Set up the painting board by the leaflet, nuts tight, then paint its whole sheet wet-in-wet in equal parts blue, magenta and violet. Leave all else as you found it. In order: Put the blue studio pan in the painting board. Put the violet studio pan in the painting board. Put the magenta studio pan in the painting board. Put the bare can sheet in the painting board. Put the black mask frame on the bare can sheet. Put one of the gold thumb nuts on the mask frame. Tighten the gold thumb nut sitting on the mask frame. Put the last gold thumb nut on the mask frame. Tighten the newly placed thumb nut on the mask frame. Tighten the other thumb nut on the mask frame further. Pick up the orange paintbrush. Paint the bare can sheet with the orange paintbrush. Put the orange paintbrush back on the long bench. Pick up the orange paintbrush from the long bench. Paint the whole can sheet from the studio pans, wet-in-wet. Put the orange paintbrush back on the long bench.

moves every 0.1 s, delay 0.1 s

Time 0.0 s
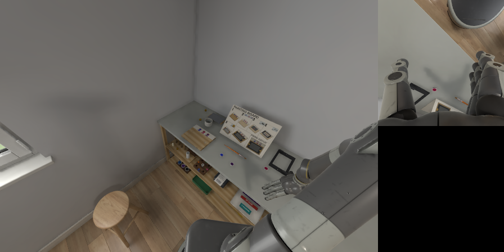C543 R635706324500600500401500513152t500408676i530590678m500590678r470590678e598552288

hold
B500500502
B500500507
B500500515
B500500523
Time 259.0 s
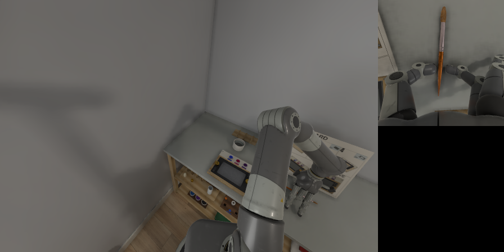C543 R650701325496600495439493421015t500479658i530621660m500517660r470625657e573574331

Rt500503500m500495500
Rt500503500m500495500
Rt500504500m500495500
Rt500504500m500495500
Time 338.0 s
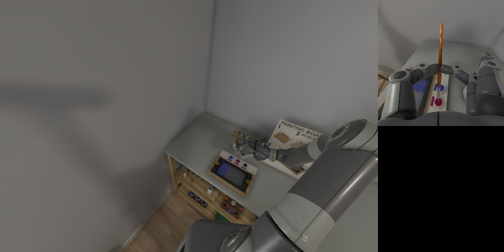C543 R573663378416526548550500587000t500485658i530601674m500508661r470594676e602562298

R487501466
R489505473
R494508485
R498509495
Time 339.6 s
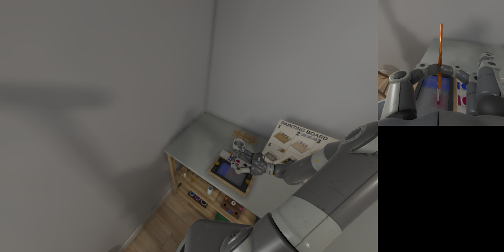C543 R559668355416526548550500587000t500485658i530601674m500509661r470594676e602557290

R480500477
R494500497
R511500519
R525500536
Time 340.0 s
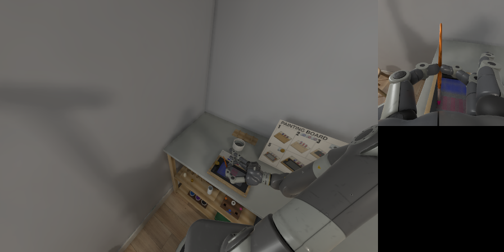C543 R552668347417526549550499586000t500485658i530601674m500508661r470594676e601555289

R532500542
R530500540
R517500525
R501500507
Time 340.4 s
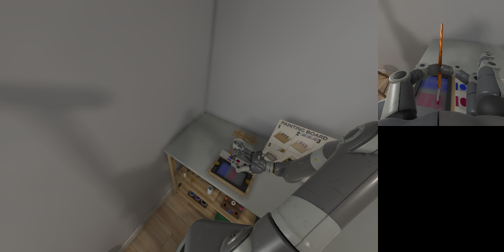C543 R565668365416526547549500587000t500485658i530601674m500509661r470594676e603561295

R484500484
R473500466
R468500458
R470500460e494488490
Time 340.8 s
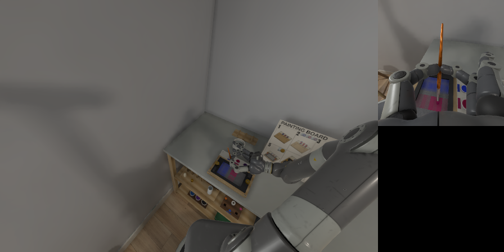C543 R559668358416526548550500587000t500485658i530601674m500509661r470594676e602558292

R480500477
R494500497
R512500519
R525500535
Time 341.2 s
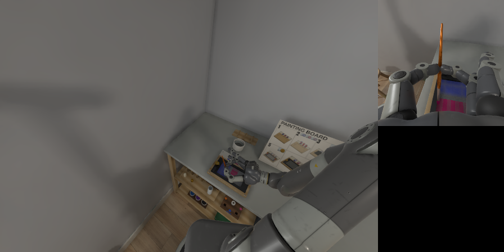C543 R551668349417526549550500586000t500485658i530601674m500509661r470594676e600555290

R531500542
R529500541
R513500529
R494500513
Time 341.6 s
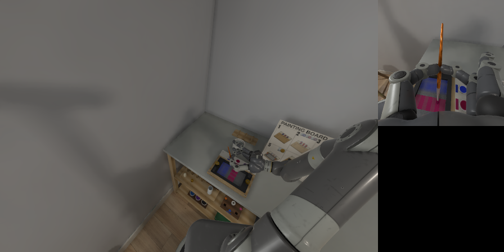C543 R563669366416526547549500587000t500485658i530601674m500509661r470594676e602561297

R478500488
R470500467
R469500458
R470500460
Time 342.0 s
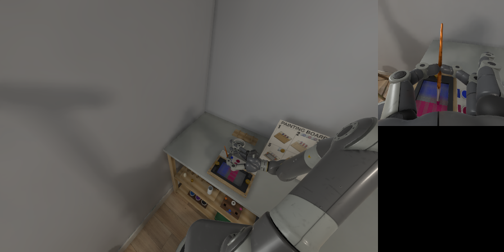C543 R555669362416526548550500587000t500485658i530601674m500509661r470594676e600558295

R480500476
R493500496
R511501519
R526500536
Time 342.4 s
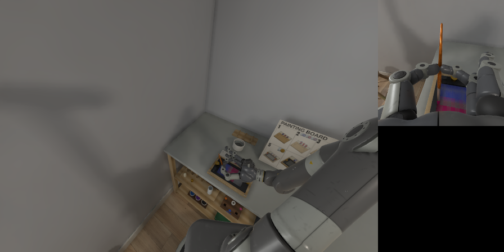C543 R547669352417526548550500587000t500485658i530601674m500509661r470594676e600556293

R532500543
R530500540
R517500525500500500500
R501500506
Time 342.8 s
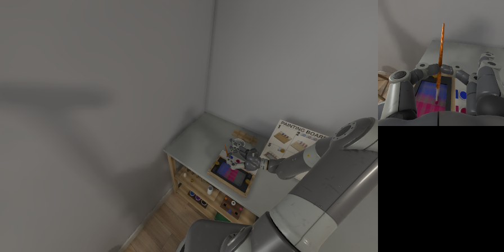C543 R559669368416526547549500587000t500485658i530601674m500509661r470594676e601561297

R485500484
R473500466
R468500458
R469500460
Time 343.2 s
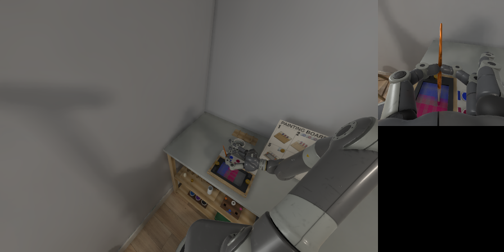C543 R554669363416526548549500587000t500485658i530601674m500509661r470594676e600559295

R480500477
R494500497
R512500520
R525500536
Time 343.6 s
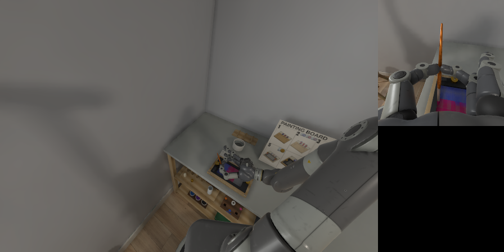C543 R545669353416526548550500587000t500485658i530601674m500509661r470594676e599555293

R531500542
R530499539e502513514
R520494523
R509490502
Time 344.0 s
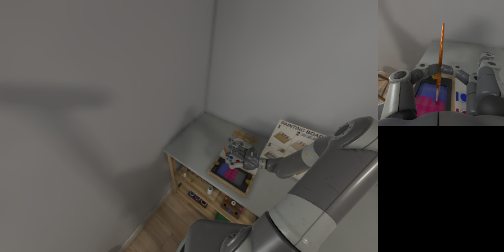C543 R559668370416526547549500587000t500485658i530601674m500509661r470594676e600560298

R498488480
R491489467
R491492472
R495496482m500491494
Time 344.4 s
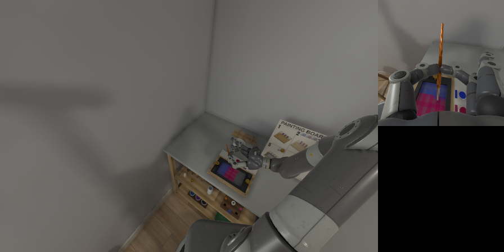C543 R557663361416526548550500587000t500485658i530601674m500509661r470594676e598554292

R498499492
hold
hold
hold
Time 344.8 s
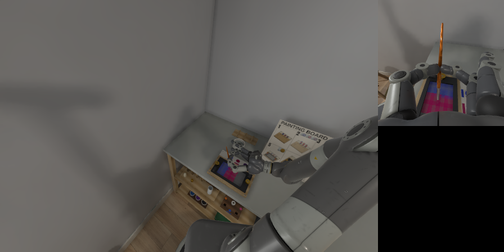C543 R556663358416526548550500587000t500485658i530601674m500509661r470594676e597553291

R500492500
R501484502
R507477513500501501500
R514474527501502501500
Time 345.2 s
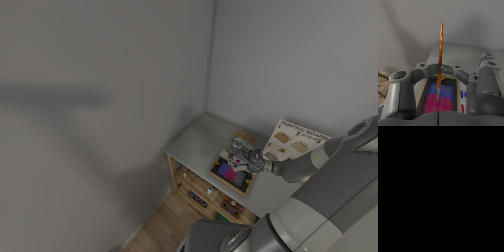C543 R557659358416526548549500587000t500485658i530601674m500509661r470594676e595551290

R520480538501503501500
R523488545501504502500
R526494549501504502500
R527497551501504502500
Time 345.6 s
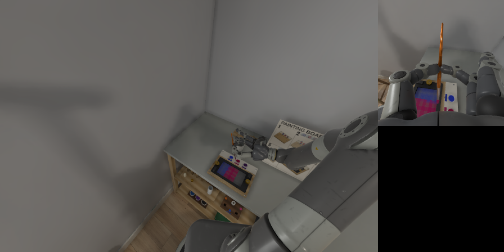C543 R565650374418524551553500585000t500485658i530601674m500509661r470594676e594551292

R527499550501505502500
R526501549502505501500
R525502545502505501500
R522502540501505501500
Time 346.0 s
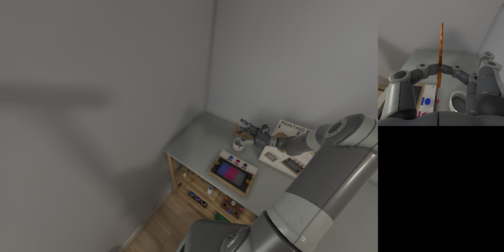C543 R577650396419522555557500582000t500485658i530601674m500509661r470594676e599561301

R517503532501504501500
R513505525501503501500
R508506515
R504507506500502500500
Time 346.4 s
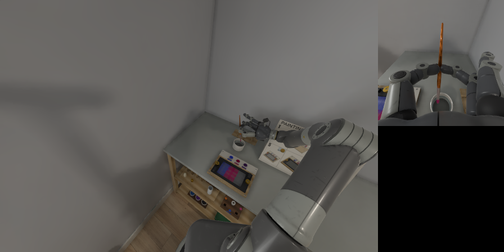C543 R585651410421519559560500580000t500485658i530601674m500509661r470594676e602570308

hold
hold
hold
R501509500500501499500
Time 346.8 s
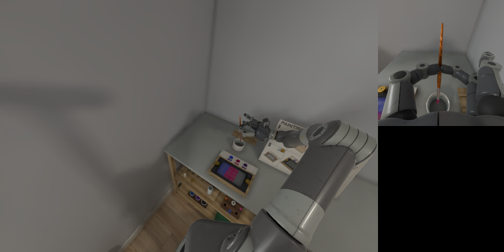C543 R586652412422519560561500579000t500485658i530601674m500509661r470594676e602572309

R501518500500502499500
R501529501
R501534501
R500530500
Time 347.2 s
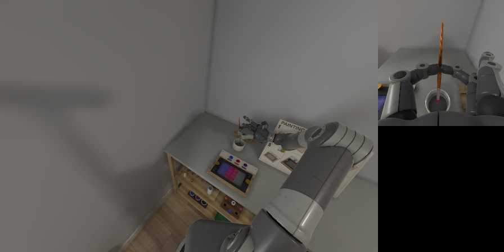C543 R586662412423520561562500578000t500485658i530601674m500509661r470594676e605579311

R500519500
R500508501
R499502503
R497500503
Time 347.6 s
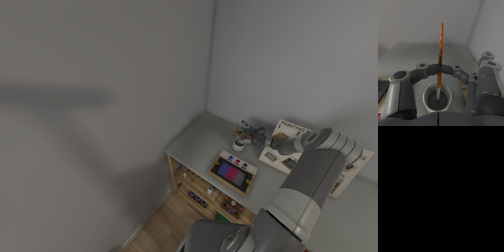C543 R586669413423520561562500578000t500485658i530601674m500509661r470594676e606583312

R494500501
R495500497
R498500494
R502500493
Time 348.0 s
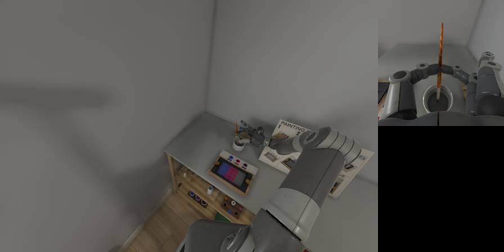C543 R585669413423520561562500578000t500485658i530601674m500509661r470594676e606582313

R504500494
R506500496
R507499499
R507499503
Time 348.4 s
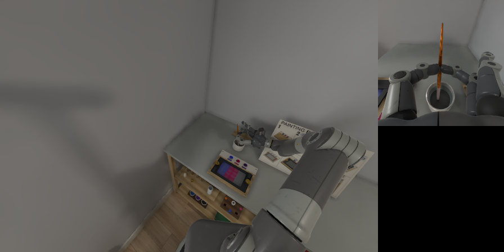C543 R586669410423520561562500578000t500485658i530601674m500509661r470594676e607581311

R505500506
R501500507
R498500507
R496500505
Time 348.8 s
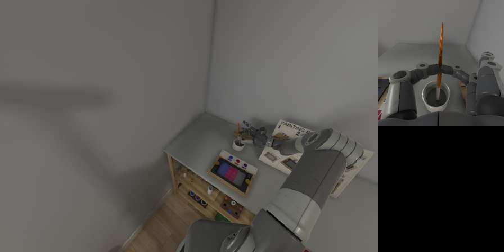C543 R588669412423520561562500578000t500485658i530601674m500509661r470594676e607583312

R494500503
R493500500e495497504
R493499498
R494500495
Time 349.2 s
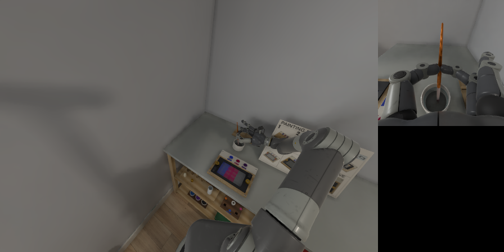C543 R586669414423520561562500578000t500485658i530601674m500509661r470594676e606583313

R498500493
R502499493
R504500494
R506500496
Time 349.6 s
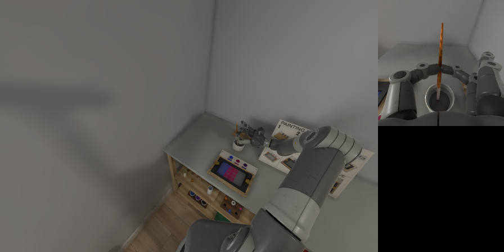C543 R585669411424520561563500578000t500485658i530601674m500509661r470594676e605581312

R507500499
R506500503
R505500505
R501500506
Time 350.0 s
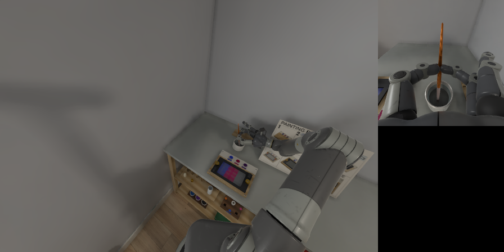C543 R587669411423520561562500578000t500485658i530601674m500509661r470594676e606582312

R496500504
R495500501
R496498499
R498492499
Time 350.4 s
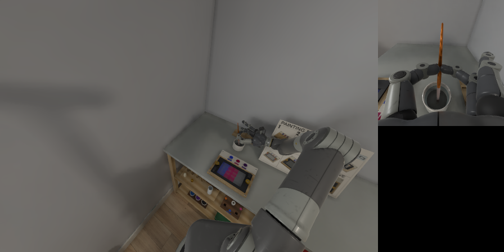C543 R587669412423520561562500578000t500485658i530601674m500509661r470594676e606583313

R499483499
R499469499
R499461494500499500500
R499470475500497500500
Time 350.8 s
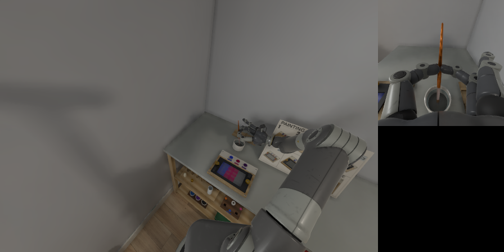C543 R586659412423520561562500578000t500485658i530601674m500509661r470594676e603573309

R498485454500495500500
R499496443500494500500
R498502442500493501500
R498508447500493501500
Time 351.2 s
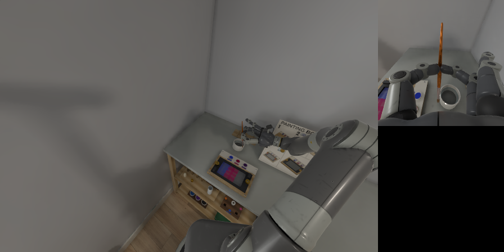C543 R585653392420521557558499582000t500485658i530601674m500508661r470594676e604564298

R498512454500494500500
R498515465500495500500
R499517476500496501500
R500516488
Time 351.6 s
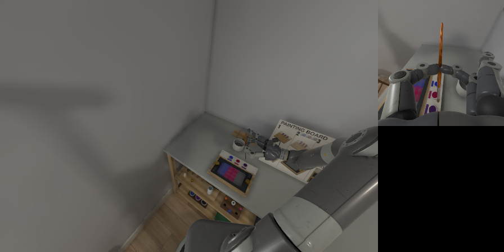C543 R584657375417520552553499585000t500485658i530601674m500508661r470594676e607563293

R500512496
R499506499
hold
R500500500
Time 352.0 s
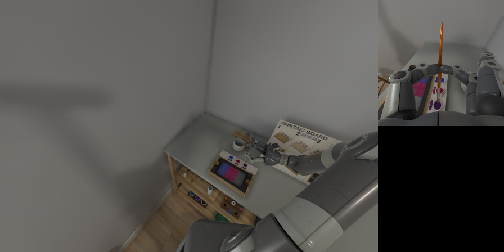C543 R584663372416520550551500586000t500485658i530601674m500508661r470594676e610567293

hold
R500500500
R501502499
R502504498
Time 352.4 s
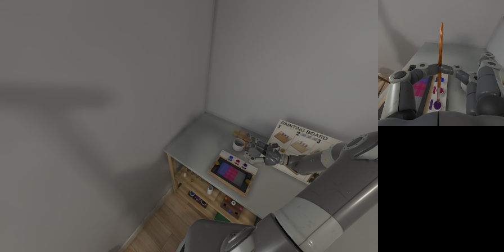C543 R584663372416520550551500586000t500485658i530601674m500508661r470594676e610567293

R502506498
R501506499
R500506500
R500504500
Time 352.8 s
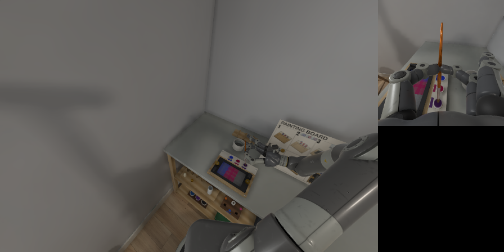C543 R584665371416520550551500586000t500485658i530601674m500508661r470594676e611569293

R500503500
hold
hold
hold
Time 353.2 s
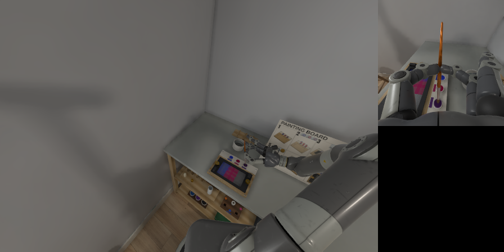C543 R584666371416520550551500586000t500485658i530601674m500508661r470594676e611569293

R502502501
R502502503
R502502502
hold
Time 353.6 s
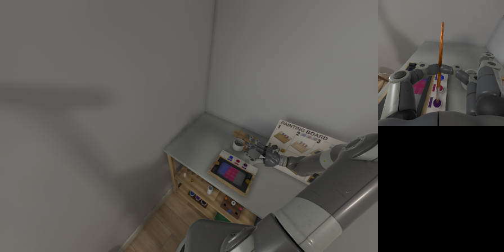C543 R585666372416520550551500586000t500485658i530601674m500509661r470594676e611570294

R500502498
R499502497
R498502496
R498501495
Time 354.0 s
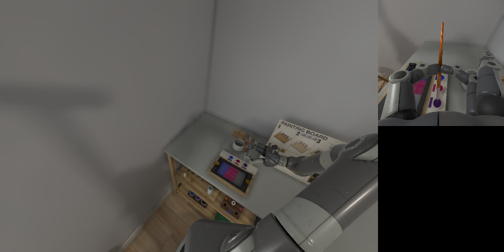C543 R584666371416520550551500586000t500485658i530601674m500509661r470594676e611569293

R499501496
hold
R501502500
R502502502
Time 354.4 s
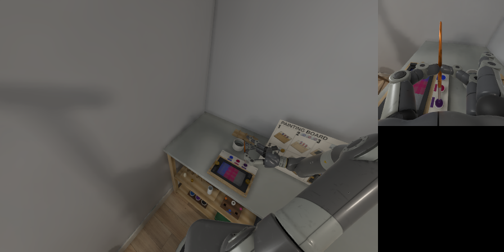C543 R584666370416520550551500586000t500485658i530601674m500509661r470594676e611569293

R502502503
R502502504
R502502503
R502501502
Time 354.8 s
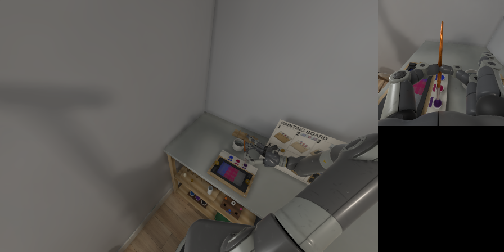C543 R585666372416520550551500586000t500485658i530601674m500509661r470594676e611570294

R501501499
R500502498
R499502496
R498502495
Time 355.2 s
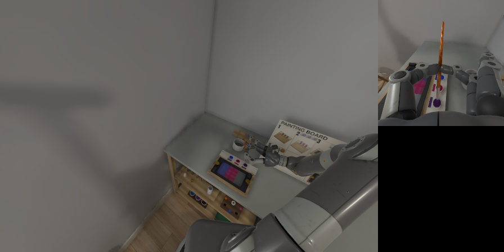C543 R585666372416520550551500586000t500485658i530601674m500509661r470594676e612570293

R498502496
R499502497
hold
R501501500
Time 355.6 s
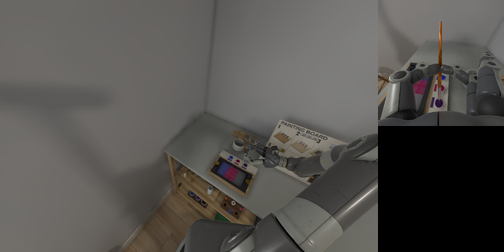C543 R584666370416520550551500586000t500485658i530601674m500509661r470594676e611569293

R502502502
R503502504
R503502504
R503502503
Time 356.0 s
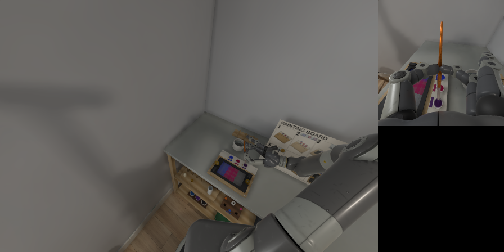C543 R584666371416520550551500586000t500485658i530601674m500509661r470594676e612570293

hold
R500502499
R499502497
R498501495
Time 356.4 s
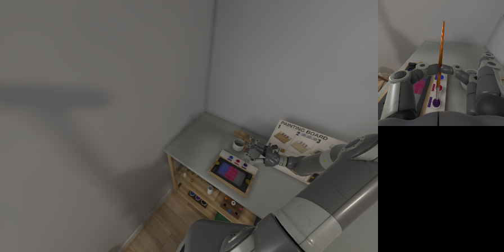C543 R585666372416520550551500586000t500485658i530601674m500509661r470594676e612570294

R498501495
R499502496
hold
hold
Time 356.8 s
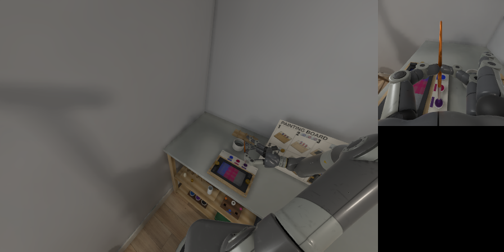C543 R584666370416520550551500586000t500485658i530601674m500509661r470594676e611569293

R501502501
R502500502
R501494501e495495502
R499487496
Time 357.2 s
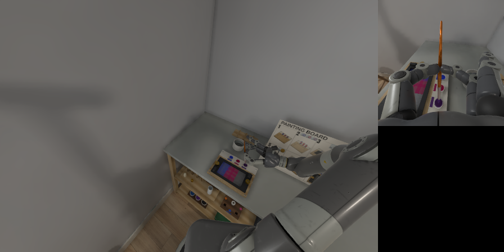C543 R584666371416520550551500586000t500485658i530601674m500509661r470594676e611569293

R492488480
R488494466
R488501466
R490505473500499500500
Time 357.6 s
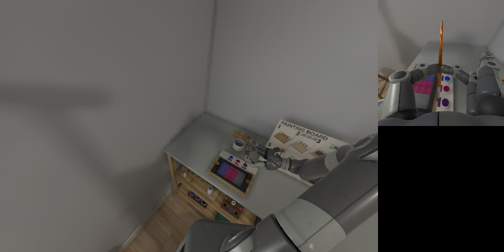C543 R582662363416520550551500586000t500485658i530601674m500509661r470594676e609563289

R494508485
R498509495
R500507499
hold
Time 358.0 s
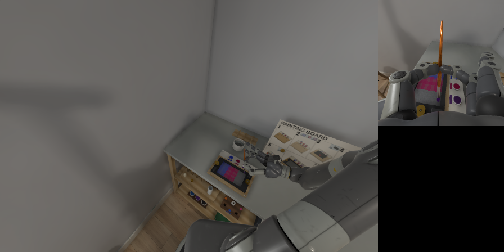C543 R578665355416520550551500586000t500485658i530601674m500509661r470594676e610563286

hold
hold
R501502500
R501505500
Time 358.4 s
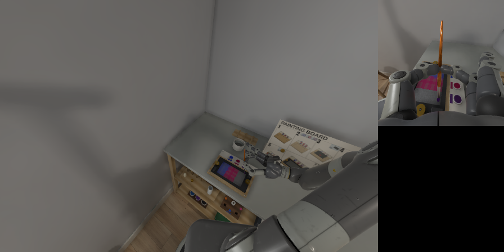C543 R579666355415520550551500586000t500485658i530601674m500509661r470594676e610563286

R500505501
R496504499
R485502484
R475501468
